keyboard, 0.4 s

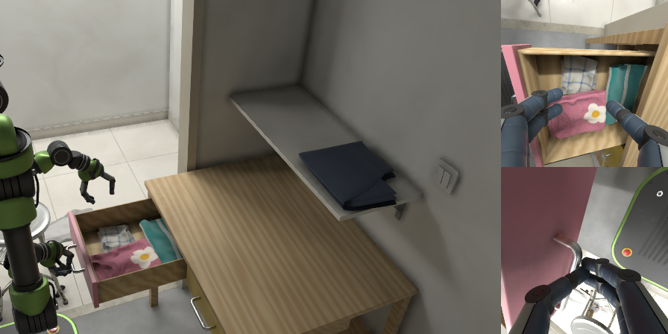R -500 1439 1324, 28 90 34, -57 44 -70, 0, tips 0 -2 143, 12 4 146, -12 4 146. L -422 1282 1549, 27 96 2, 88 -26 39, 57, tips 0 38 146, 12 -37 147, -12 -37 147. Base. Camera 2104, 6 58 81, 99 -10 0

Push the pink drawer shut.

R> d26 f1 w14 i3 e2 l3 thumb 0 4 -1 index 0 -2 -1 middle 0 -3 -1
